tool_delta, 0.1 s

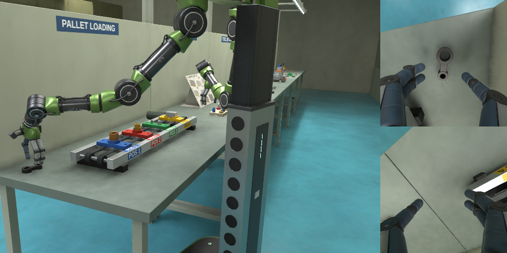R 140 358 2106, 0 100 1, -76 0 -65, 80, tips 0 -49 145, 12 48 147, -12 48 147. L -628 474 1266, 0 100 0, -79 1 62, 70, tips 0 44 145, 12 -43 146, -12 -43 147. Base. Camera 525, 1 24 97, 100 -3 0

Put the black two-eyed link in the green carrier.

R500500500500500500501t500499500i500500500m500500500 L500501503500500500494t500494501i500505500m500505500 B500500500
